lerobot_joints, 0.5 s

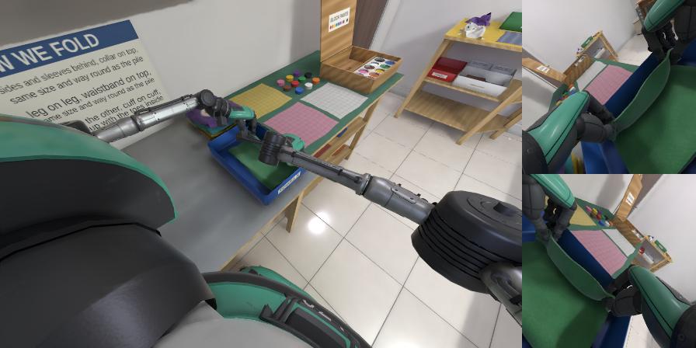R joints 72 -10 -93 74 20 -81 89, 489 201 71, 17 1 -99, 98 4 17, 0, tips 16 41 125, 23 52 126, 5 49 125, -13 47 122, -27 48 110. L joints 31 70 -36 87 100 -40 -39, 539 377 69, 14 -10 -99, -82 54 -17, 0, tips 18 -40 124, 21 -53 126, 5 -48 126, -12 -47 122, -28 -49 109. Torso joints 264. Base. Head 32 49. Camera 110 41 528, 48 35 -80, 52 -85 -5
{"right_j1.pos": 72.2, "right_j2.pos": -9.6, "right_j3.pos": -93.2, "right_j4.pos": 73.7, "right_j5.pos": 20.2, "right_j6.pos": -80.5, "right_j7.pos": 89.1, "right_grip.pos": 0, "right_thumb_x.pos": 16.1, "right_thumb_y.pos": 40.8, "right_thumb_z.pos": 124.6, "right_index_x.pos": 23.4, "right_index_y.pos": 52.4, "right_index_z.pos": 126.3, "right_middle_x.pos": 4.6, "right_middle_y.pos": 48.8, "right_middle_z.pos": 124.6, "right_ring_x.pos": -12.6, "right_ring_y.pos": 46.5, "right_ring_z.pos": 121.8, "right_little_x.pos": -27.1, "right_little_y.pos": 48.5, "right_little_z.pos": 109.5, "left_j1.pos": 31.0, "left_j2.pos": 69.6, "left_j3.pos": -35.6, "left_j4.pos": 87.2, "left_j5.pos": 99.9, "left_j6.pos": -39.9, "left_j7.pos": -39.2, "left_grip.pos": 0, "left_thumb_x.pos": 18.2, "left_thumb_y.pos": -40.3, "left_thumb_z.pos": 124.5, "left_index_x.pos": 20.8, "left_index_y.pos": -52.7, "left_index_z.pos": 126.3, "left_middle_x.pos": 5.3, "left_middle_y.pos": -48.2, "left_middle_z.pos": 125.9, "left_ring_x.pos": -12.2, "left_ring_y.pos": -46.9, "left_ring_z.pos": 122.0, "left_little_x.pos": -27.9, "left_little_y.pos": -49.3, "left_little_z.pos": 109.4, "t1.pos": 264.1, "forward.pos": 0.0, "left.pos": 0.0, "turn_left.pos": 0.0, "pan.pos": 31.5, "tilt.pos": 48.6}

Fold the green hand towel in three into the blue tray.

{"right_j1.pos": 66.3, "right_j2.pos": -10.6, "right_j3.pos": -94.0, "right_j4.pos": 75.9, "right_j5.pos": 10.3, "right_j6.pos": -83.9, "right_j7.pos": 91.4, "right_grip.pos": 0, "right_thumb_x.pos": 19.4, "right_thumb_y.pos": 72.8, "right_thumb_z.pos": 107.4, "right_index_x.pos": 18.1, "right_index_y.pos": 29.3, "right_index_z.pos": 115.7, "right_middle_x.pos": 5.0, "right_middle_y.pos": 40.2, "right_middle_z.pos": 120.2, "right_ring_x.pos": -12.6, "right_ring_y.pos": 46.5, "right_ring_z.pos": 121.8, "right_little_x.pos": -27.0, "right_little_y.pos": 48.4, "right_little_z.pos": 109.5, "left_j1.pos": 19.2, "left_j2.pos": 74.3, "left_j3.pos": -30.7, "left_j4.pos": 90.1, "left_j5.pos": 113.2, "left_j6.pos": -32.3, "left_j7.pos": -51.0, "left_grip.pos": 0, "left_thumb_x.pos": 19.4, "left_thumb_y.pos": -72.8, "left_thumb_z.pos": 107.4, "left_index_x.pos": 19.0, "left_index_y.pos": -32.4, "left_index_z.pos": 117.5, "left_middle_x.pos": 4.8, "left_middle_y.pos": -37.8, "left_middle_z.pos": 120.2, "left_ring_x.pos": -12.2, "left_ring_y.pos": -47.3, "left_ring_z.pos": 122.0, "left_little_x.pos": -27.6, "left_little_y.pos": -50.1, "left_little_z.pos": 109.4, "t1.pos": 263.7, "forward.pos": 0.0, "left.pos": 0.0, "turn_left.pos": 0.0, "pan.pos": 31.6, "tilt.pos": 48.6}
